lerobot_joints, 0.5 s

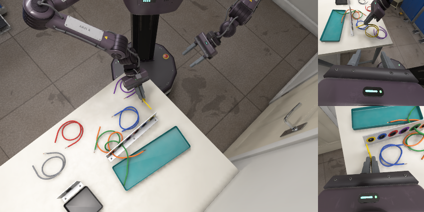R joints 108 47 -125 126 -40 -32 -46, 489 -109 100, 57 23 -79, 38 -93 1, 5. L joints 83 92 -92 141 -36 14 -110, 369 124 188, 25 -75 -61, -95 -32 0, 60. Torso joints 697. Camera 894 -195 1136, -31 14 -94, 17 98 9
{"right_j1.pos": 107.6, "right_j2.pos": 47.5, "right_j3.pos": -124.8, "right_j4.pos": 126.4, "right_j5.pos": -39.6, "right_j6.pos": -32.3, "right_j7.pos": -46.1, "right_grip.pos": 4, "left_j1.pos": 83.2, "left_j2.pos": 92.3, "left_j3.pos": -91.6, "left_j4.pos": 140.7, "left_j5.pos": -35.9, "left_j6.pos": 14.0, "left_j7.pos": -110.1, "left_grip.pos": 54, "t1.pos": 697.1}

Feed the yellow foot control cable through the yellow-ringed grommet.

{"right_j1.pos": 98.3, "right_j2.pos": 53.0, "right_j3.pos": -123.6, "right_j4.pos": 120.6, "right_j5.pos": -30.2, "right_j6.pos": -31.1, "right_j7.pos": -62.9, "right_grip.pos": 0, "left_j1.pos": 83.1, "left_j2.pos": 92.3, "left_j3.pos": -91.7, "left_j4.pos": 140.7, "left_j5.pos": -35.8, "left_j6.pos": 14.0, "left_j7.pos": -110.3, "left_grip.pos": 54, "t1.pos": 697.7}
